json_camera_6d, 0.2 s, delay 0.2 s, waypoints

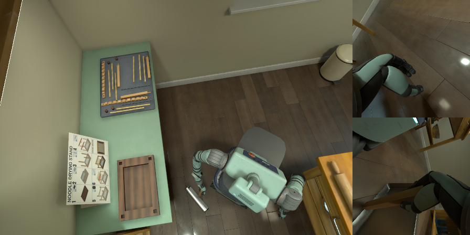R 228 675 2016, -13 73 67, 66 57 -49, 16, tips 13 21 104, 18 48 107, 3 52 105. L 861 792 1867, 5 22 97, -5 -97 22, 32, tips 13 -17 104, 18 -60 105, 3 -63 105. Base. Camera 2300, -6 -41 -91
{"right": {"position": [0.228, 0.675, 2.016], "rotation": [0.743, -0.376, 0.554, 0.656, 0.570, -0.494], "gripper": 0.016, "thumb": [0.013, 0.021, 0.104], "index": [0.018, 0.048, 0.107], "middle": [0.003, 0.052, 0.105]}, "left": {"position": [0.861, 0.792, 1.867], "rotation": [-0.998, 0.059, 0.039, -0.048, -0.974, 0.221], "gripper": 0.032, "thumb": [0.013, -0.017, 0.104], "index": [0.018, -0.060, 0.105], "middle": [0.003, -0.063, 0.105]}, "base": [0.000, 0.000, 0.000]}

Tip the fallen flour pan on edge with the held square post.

{"right": {"position": [0.234, 0.672, 2.022], "rotation": [0.710, -0.373, 0.597, 0.688, 0.548, -0.476], "gripper": 0.001, "thumb": [0.014, 0.032, 0.102], "index": [0.017, 0.039, 0.104], "middle": [0.003, 0.052, 0.105]}, "left": {"position": [0.861, 0.792, 1.868], "rotation": [-0.997, 0.056, 0.047, -0.044, -0.976, 0.214], "gripper": 0.032, "thumb": [0.013, -0.016, 0.105], "index": [0.018, -0.061, 0.105], "middle": [0.003, -0.062, 0.105]}, "base": [0.000, 0.000, 0.000]}
